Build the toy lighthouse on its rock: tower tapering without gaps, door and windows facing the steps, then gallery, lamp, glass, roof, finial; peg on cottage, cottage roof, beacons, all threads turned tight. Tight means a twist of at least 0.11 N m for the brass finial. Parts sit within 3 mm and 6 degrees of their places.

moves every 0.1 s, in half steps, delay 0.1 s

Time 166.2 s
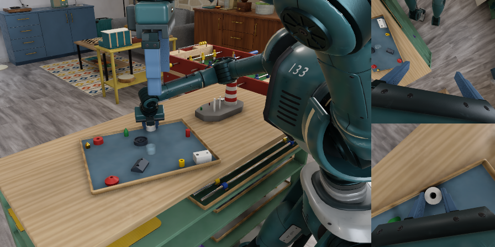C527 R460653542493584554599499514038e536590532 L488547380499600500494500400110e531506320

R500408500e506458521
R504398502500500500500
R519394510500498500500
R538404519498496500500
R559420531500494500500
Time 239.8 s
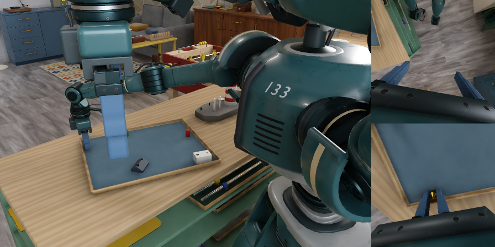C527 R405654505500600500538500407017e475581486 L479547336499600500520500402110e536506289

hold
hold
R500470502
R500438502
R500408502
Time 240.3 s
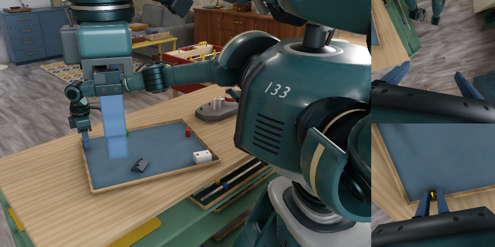C527 R405650505500600500538500407017e476581487 L478547336499600500520500402110e536506289

R506398501e519450545
R523398513e532450556
R543410527500498500500e548462566
R566432540
R583452550498498500500
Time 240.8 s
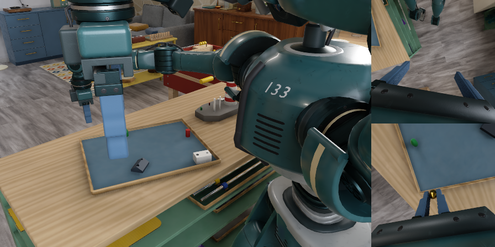C527 R410626508499600501539501408017e484570501 L479547336499600500520500402110e536506289

R590464555498498498500
R590466555498496498500
R590466555
R592466557500498498500
R592466555500498498500
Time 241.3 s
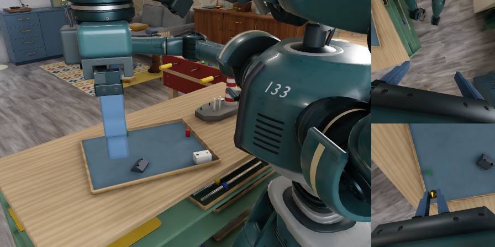C527 R433616523500600500541500409017e507564518 L479547336499600500520500402110e536506289

R590466555500496500500
R588466555
R588466555498496500500
R590466555e579478510
R590466555500498498500
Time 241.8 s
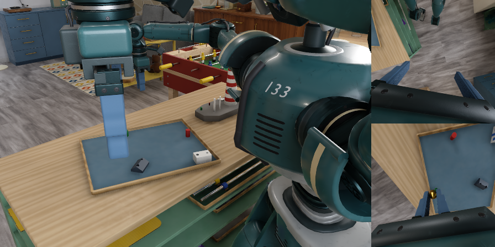C527 R457608537499600500544500410017e530556525 L479547336499600500520500402110e536506289

R590466555500498498500
R590466553500496498500
R588466555
R588466555500498500500
R590466555498498500500
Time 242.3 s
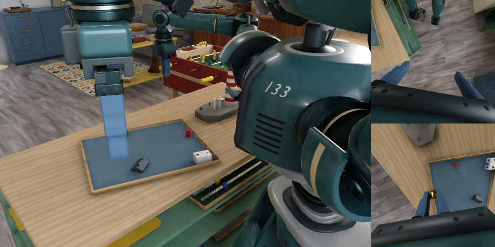C527 R480599552500600500546500411017e549551525 L479547336499600500520500402110e536506289

R590466555
R588466555500496500500
R588466555
R588466555500498498500
R588466555500498498500
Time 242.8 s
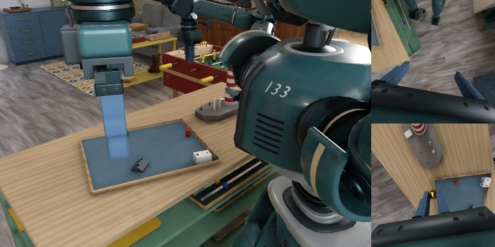C527 R504590567499600500548500412017e562547522 L479547336499600500520500402110e536506289

R590468555
R592472555500498500500
R592478557500496500500
R592486557
R590496557500498500500
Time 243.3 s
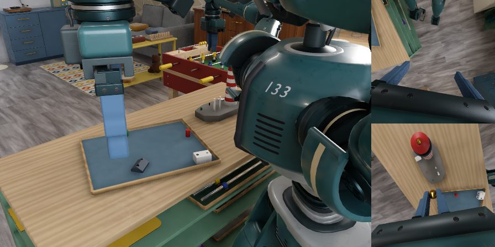C527 R527583582500600500550500413017e567545520 L479547336499600500520500402110e536506289

R588502555500498500500
R573506547
R554504537502498498500
R528502519
R509500507
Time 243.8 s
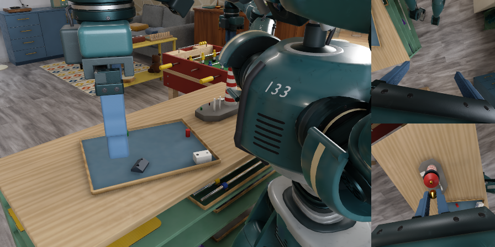C527 R546584593500600500551500414017e562544521 L479547336499600500520500402110e536506289

hold
hold
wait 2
R508502503
R517502508
R519502510
